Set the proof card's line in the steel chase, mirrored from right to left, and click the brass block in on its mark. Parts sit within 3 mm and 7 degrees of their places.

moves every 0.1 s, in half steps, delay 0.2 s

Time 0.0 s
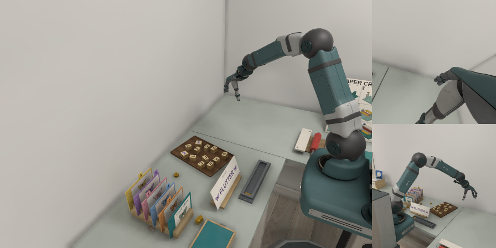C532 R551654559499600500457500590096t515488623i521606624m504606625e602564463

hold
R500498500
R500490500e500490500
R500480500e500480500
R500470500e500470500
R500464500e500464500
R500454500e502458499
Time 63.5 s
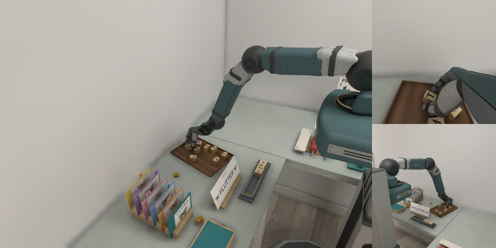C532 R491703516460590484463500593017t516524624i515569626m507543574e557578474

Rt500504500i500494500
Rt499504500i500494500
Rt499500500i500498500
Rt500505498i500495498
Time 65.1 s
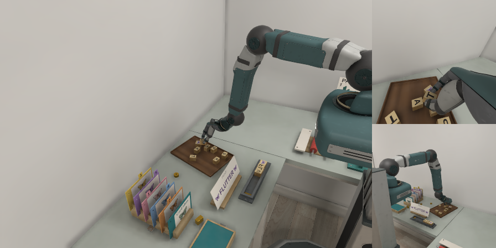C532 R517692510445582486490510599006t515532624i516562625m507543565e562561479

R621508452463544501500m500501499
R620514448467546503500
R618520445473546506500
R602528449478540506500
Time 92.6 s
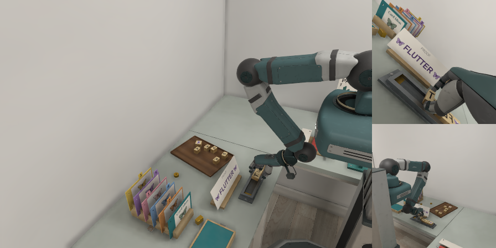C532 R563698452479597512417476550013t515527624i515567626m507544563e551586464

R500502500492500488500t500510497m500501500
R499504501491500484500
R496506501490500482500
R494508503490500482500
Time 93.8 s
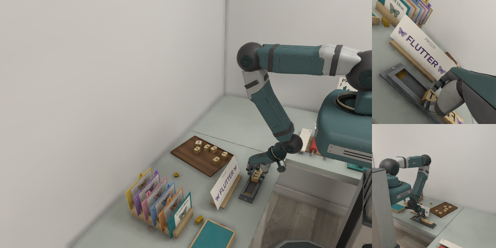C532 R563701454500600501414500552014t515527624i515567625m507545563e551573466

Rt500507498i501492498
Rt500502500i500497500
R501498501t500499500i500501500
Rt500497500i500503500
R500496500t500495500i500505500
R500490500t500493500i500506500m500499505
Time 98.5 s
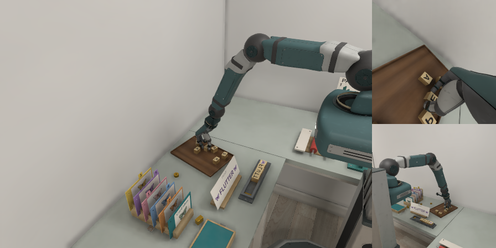C532 R513704512520597483427526563013t515527624i516567625m507544574e559569477

hold
R501500501500500500500
hold
hold
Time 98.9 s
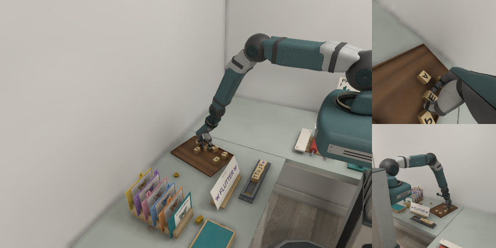C532 R513704513520597484427526563013t515527624i516567625m507544574e559569477

Rt500505500i500496500
hold
Rt500505500i500496500
Rt500501500i500499500
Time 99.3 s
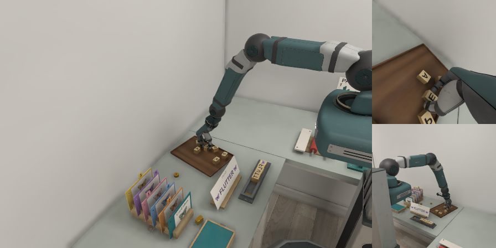C532 R513704513520597484427526563011t515528624i516566625m507544574e559569477

Rt500505499i500496499m500500499
Rt501509497i501492497m500500497
R501496499t501510497i501490497
R500482494500498500500t501510497i502490497m500500497
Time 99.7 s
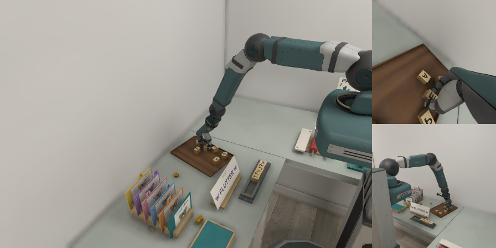C532 R513704513520597484427526563007t515532624i515563625m507544573e559569477

R504466486501492499500m500500497
R512450462507480499500m500500497
R520440439517468504500m500500497
R531442421536460519500
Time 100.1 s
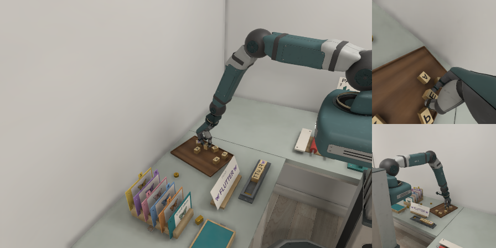C532 R515697509522597487423525558006t515532624i516563625m507544569e559561475

R539450411552458534500m500500497
R548452400562456541500
R554450392567452539500m500500497
R563448384561450520500
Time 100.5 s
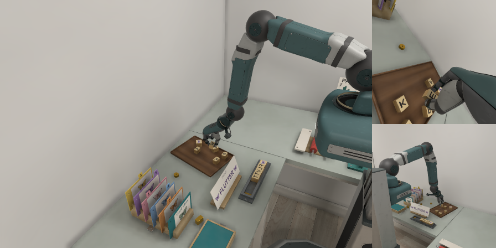C532 R522686493500597525407491535006t515533624i516563625m507544566e557549468

R567448386547448490500
R567452389530444459500m500501498
R568458396517440436500
R566470406504440421500
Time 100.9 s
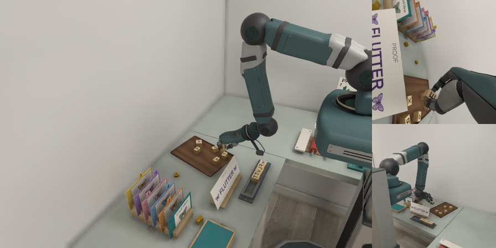C532 R533675473485584552401484497006t515532624i516563625m507544564e552549462

R561484421492442410500
R553504436485446406500
R547524444478450404500
R538550452475456410500
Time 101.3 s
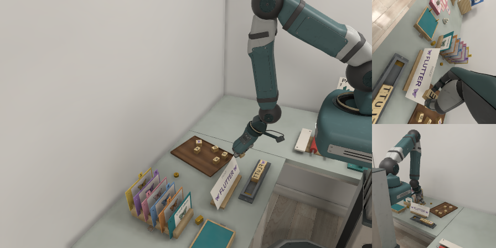C532 R547670455511584552418538456006t515533624i516563625m507545562e556527447

R527578462476466422500
R518590475482476444500
R512580492490488471500
R507558502496496490500
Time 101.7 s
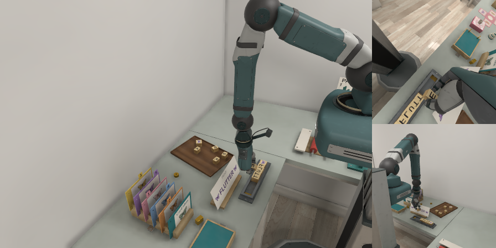C532 R556682446544576547467563430006t515533624i516563625m507545562e550533441

R504534504
R500516503
hold
R501500501
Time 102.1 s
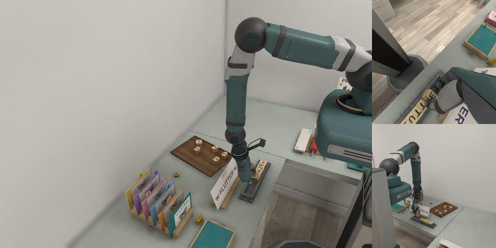C532 R557693445549573547475564427006t515533624i516563625m507545562e544548441

hold
hold
hold
R500516500
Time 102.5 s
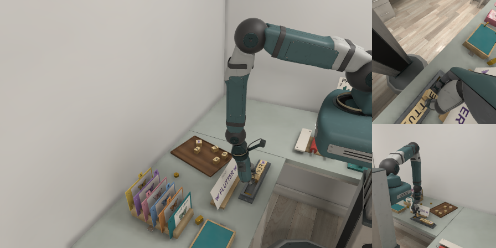C532 R558693445549573547474564427006t515533624i516563625m507545562e544549442

R500530500
R500530500
R500522500
R499512501
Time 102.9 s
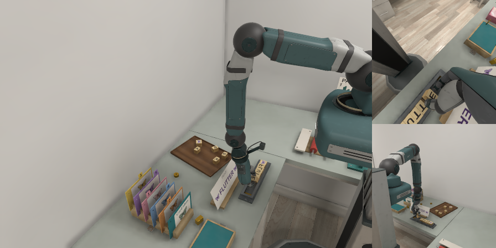C532 R558697445549573547474564427006t515533624i516563625m507545562e543552442

R499506501500500503500
R497504503501500507500
R498502504504500510500
R501500501505500514500
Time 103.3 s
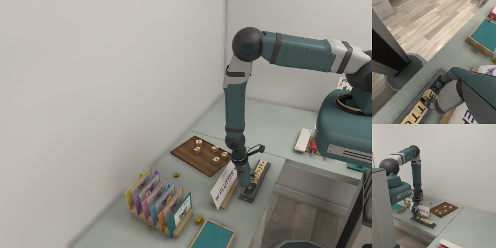C532 R557700446547574547473563428006t515533624i516563625m507545562e542555442

R503502500506500519500
R506506497505500520500
R509508498506502519500
R509508498505500517500
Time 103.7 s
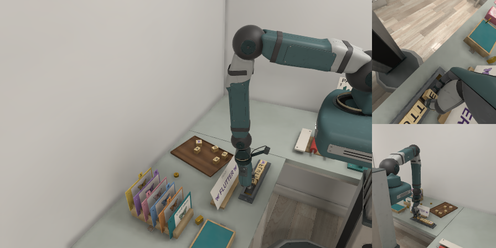C532 R557700446538578550465562430006t515533624i516563625m507545562e543554442

R507506499505500514500
R504504499502500509500
hold
R501500499
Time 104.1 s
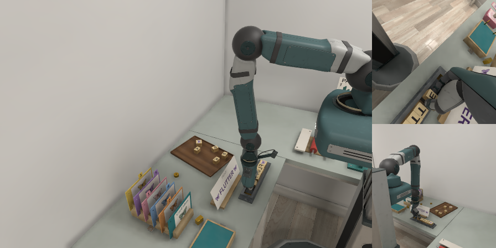C532 R558702446530580552458560432007t515532624i516563625m507545562e543555442

hold
Rt501507498i500492498
R501496499t500502499i500497499
R501494499t500499500i500501500
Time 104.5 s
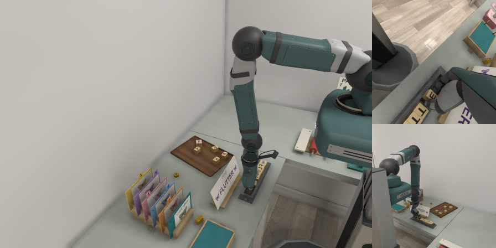C532 R558702445530580552458560432007t515532624i516563625m507545562e543555442

R500494500t500497500i501503500
R501494501t500495500i501505500
R500494503t500488500i500511500m500499505
R498492504500502500500i499508500m500499506
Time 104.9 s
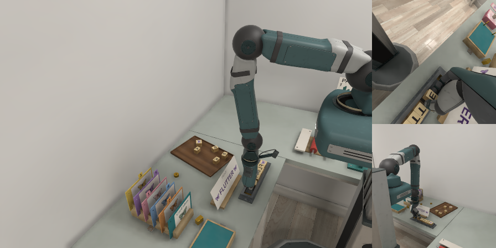C532 R558701445530580552458560432010t515530624i516566625m507545562e543554442

R504494510500506500500m499500507
R510498518500508500500m499500506
R513500520500508500500m500500505
R510500518500508500500
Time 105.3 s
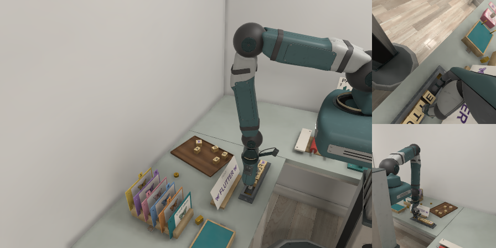C532 R559700447532580551456560433025t515519624i515575625m506544570e544552445

R507500510m500500502
hold
hold
hold
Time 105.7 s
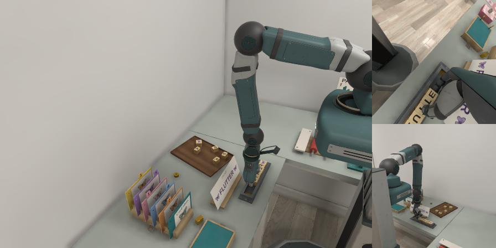C532 R561700450534580550454560435026t515519624i515576625m506544574e545552448

R497494497
R496482496500498500500
R496452498500500503500
R494424505504506510500
R486406518511522536500
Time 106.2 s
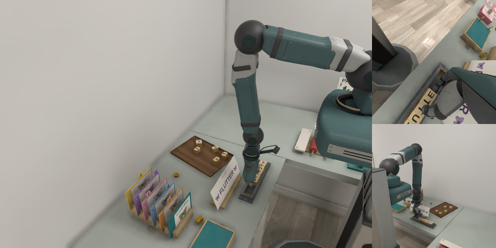C532 R560697449533580550454560434026t515519624i515575625m506544574e546548447

R478406533518538562500
R468428551518552573500
R460456566512562576500
R449482584502572571500
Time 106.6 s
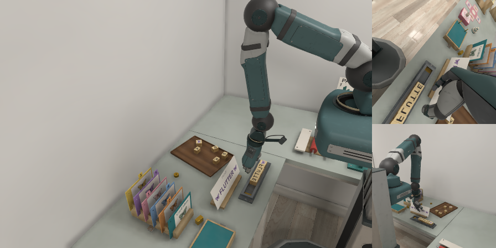C532 R556678454518584552426546451026t515519624i515575625m506544574e553532449

R445500598490576563500
R445514612474580545500
R447526620460580528500
R453540618455572513500
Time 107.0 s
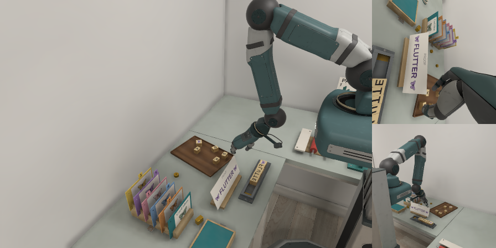C532 R544675471503590544400503499026t515519624i515575625m506544574e557539463

R464548603459562505500
R478550571474542504500
R491550541491524508500
R499538517500510506500
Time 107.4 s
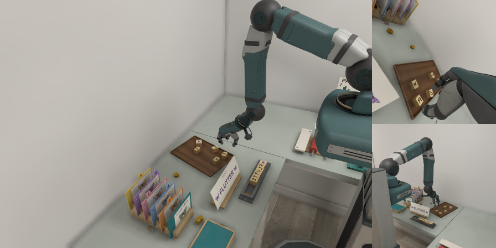C532 R535684493509599513412502547025t515519624i515575625m506544574e562544473

R501520504
R501508501501500501500
hold
R500500500
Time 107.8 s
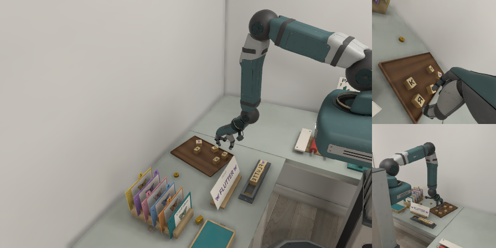C532 R534691496507599510415500553025t515519624i515575625m506544574e561550475

hold
hold
R500514500t500504500i500496500
R500528500497502500500
R501538499t500504500i500496500
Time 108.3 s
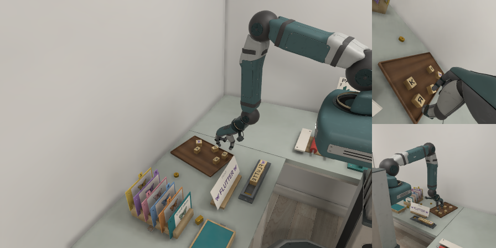C532 R534692496506599511415500553024t515520624i515574625m506544574e561551475

R500538500t500501500i500499500
R501534499i500499500m500500499
R500526500i500499500m500499500
R500518500t500501500m500500499
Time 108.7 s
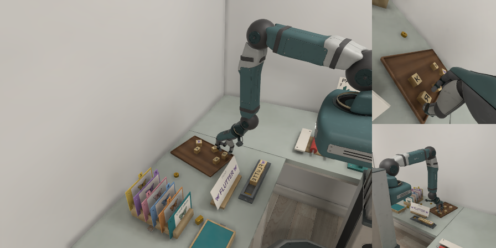C532 R535700496507599509416501554020t515523624i515571625m506544574e560559476

R500512500i500499500m500500499
Rm500500501
Ri500499500m500501500
Rt500499500i500501500m500500501
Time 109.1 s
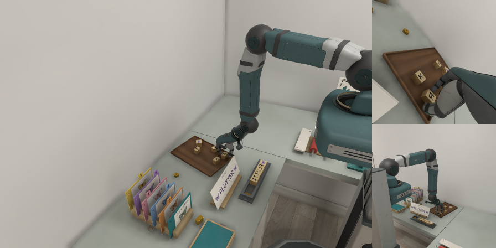C532 R535703496507599509416500554019t515523624i515570625m506543573e560561476

Rt500501500i500499500
Rt500504500i500496500m500500501
Rt500511500i500489500
Rt500501500i500499500
Rt500505499i500495499m500500499
Rt500503500i500495500m500500501
Rt500503500i500497500
